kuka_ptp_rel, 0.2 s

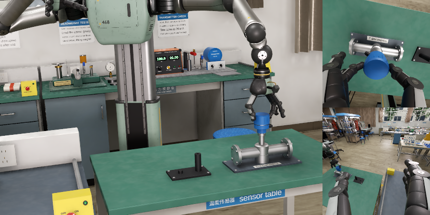R joints 63 59 -30 143 -60 -18 -157, 508 -77 1427, 68 67 -29, 71 -70 7, 126, tips 0 -75 145, 23 74 147, 0 74 147, -23 74 147. L joints 92 68 -124 59 -62 16 -153, 468 659 992, 0 0 -100, 53 -85 0, 52, tips 0 36 145, 23 -78 145, 0 -34 146, -23 -78 145. Torso joints 916. Base. Camera 2204 687 1437, -95 -23 -23, -22 97 -5

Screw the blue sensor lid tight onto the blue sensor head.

R: PTP_REL {A1 -0.03, A2 0.06, A3 0.05, A4 0.05, A5 0.03, A6 0.04, A7 0.02}
L: PTP_REL {A1 0.17, A2 0.10, A3 -0.15, A4 0.21, A5 0.01, A6 0.01, A7 -1.11}
L: GRIP(39.0)
L: SET_thumb({thumb_x 0.0, thumb_y 13.5, thumb_z 2.4})
L: SET_middle({middle_x 0.0, middle_y -18.4, middle_z 4.6})
